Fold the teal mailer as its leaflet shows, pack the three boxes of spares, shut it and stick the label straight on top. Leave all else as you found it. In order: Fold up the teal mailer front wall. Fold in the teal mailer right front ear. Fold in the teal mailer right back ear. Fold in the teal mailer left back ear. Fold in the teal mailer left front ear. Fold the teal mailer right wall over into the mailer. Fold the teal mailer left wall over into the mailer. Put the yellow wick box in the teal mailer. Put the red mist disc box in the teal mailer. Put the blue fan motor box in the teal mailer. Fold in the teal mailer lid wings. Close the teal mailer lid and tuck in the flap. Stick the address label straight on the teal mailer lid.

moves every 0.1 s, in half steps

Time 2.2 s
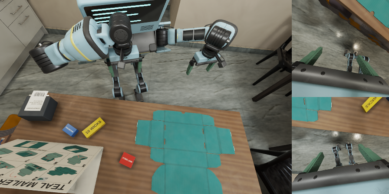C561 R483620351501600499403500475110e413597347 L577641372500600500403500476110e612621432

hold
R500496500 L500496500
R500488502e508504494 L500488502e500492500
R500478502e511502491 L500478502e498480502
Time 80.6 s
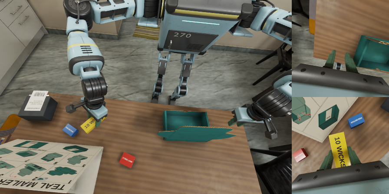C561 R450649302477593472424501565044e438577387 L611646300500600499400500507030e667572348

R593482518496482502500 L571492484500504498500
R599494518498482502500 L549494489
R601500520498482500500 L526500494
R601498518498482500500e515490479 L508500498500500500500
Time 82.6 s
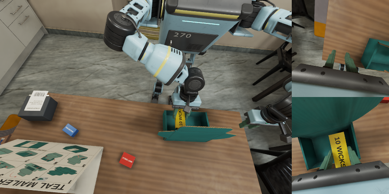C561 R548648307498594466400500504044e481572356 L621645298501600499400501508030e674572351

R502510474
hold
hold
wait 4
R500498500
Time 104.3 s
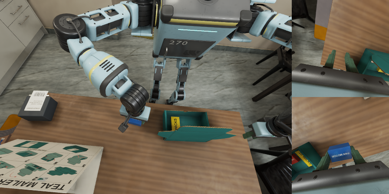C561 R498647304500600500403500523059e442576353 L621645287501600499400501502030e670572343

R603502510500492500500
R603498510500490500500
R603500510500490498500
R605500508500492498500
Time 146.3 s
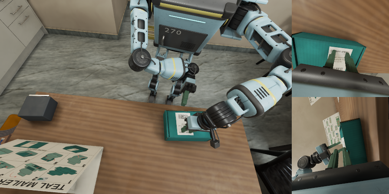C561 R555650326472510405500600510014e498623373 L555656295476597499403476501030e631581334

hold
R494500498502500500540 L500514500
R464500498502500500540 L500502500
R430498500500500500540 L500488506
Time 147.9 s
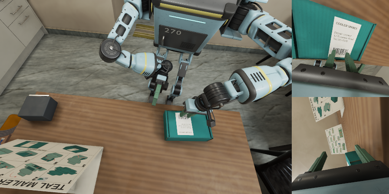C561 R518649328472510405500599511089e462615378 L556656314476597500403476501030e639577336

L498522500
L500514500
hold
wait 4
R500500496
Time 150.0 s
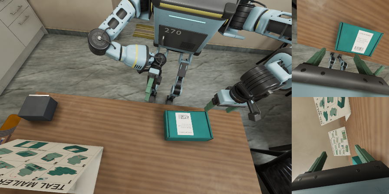C561 R508639330472510405500599511089e450606382 L584631311494600500400494501090e657564346

R488486501 L552478495499500490500
L518492497
R498502500
hold
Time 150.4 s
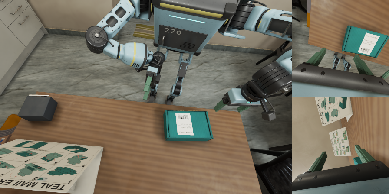C561 R505636330472510405500599511089e449604383 L593627310499600500400499501090e660563348

hold
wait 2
R500500502
hold
hold
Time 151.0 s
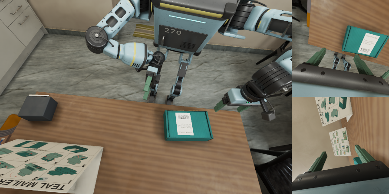C561 R505636331472510405500599511089e449604383 L593627310500600500400500501090e660563348

hold
hold
hold
hold
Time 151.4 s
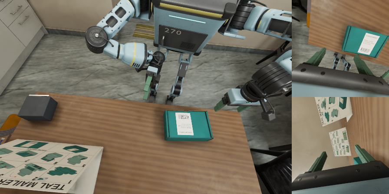C561 R505636331472510405500599511089e449604383 L593627310500600500400500501090e660563348

hold
hold
hold
hold
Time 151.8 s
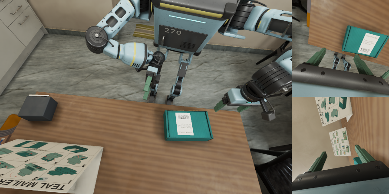C561 R505636331472510405500599511089e449604383 L593627310500600500400500501090e660563348

done
